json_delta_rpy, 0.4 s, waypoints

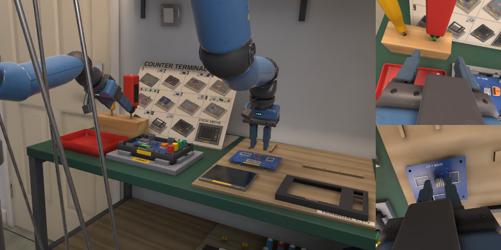R 648 -195 63, 21 1 -98, 2 -100 0, 27. L 564 262 135, 78 0 -62, 0 -100 0, 70. Base. Camera -306 -431 357, 87 43 -25, 46 -89 4

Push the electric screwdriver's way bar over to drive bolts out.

{"right": {"position": {"x": 0.3, "y": 0.2, "z": -0.3}}, "left": {"position": {"x": 32.8, "y": 11.9, "z": -3.8}, "rotation": {"roll": 0.0, "pitch": -3.5, "yaw": 0.0}}, "base": {"forward": 0.2, "left": 0.1, "turn_left": 0.0}}
